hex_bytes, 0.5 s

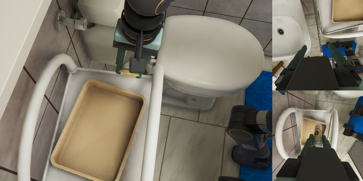R -16 552 293, -15 99 -4, 97 14 -18, 33. L -11 496 -58, 0 100 0, 28 0 96, 80. Camera 1511, 0 91 41, 100 0 0

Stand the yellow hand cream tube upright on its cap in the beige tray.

5FC6F0B857C34BEB36A338007FF800800800800000
